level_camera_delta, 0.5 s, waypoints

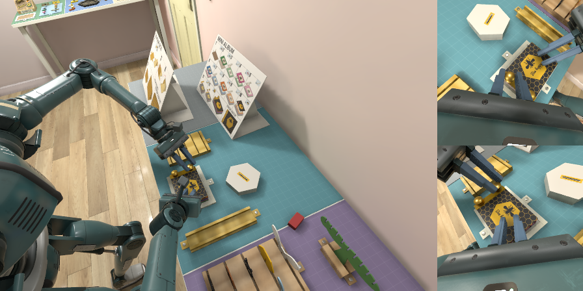R -141 662 382, 10 64 76, 99 0 -13, 15. L -149 649 485, 54 73 -41, -60 0 -80, 22. Base. Camera 711, -5 75 66, 100 7 0

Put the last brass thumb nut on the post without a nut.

R500504500499500500500 L500508500500500500512
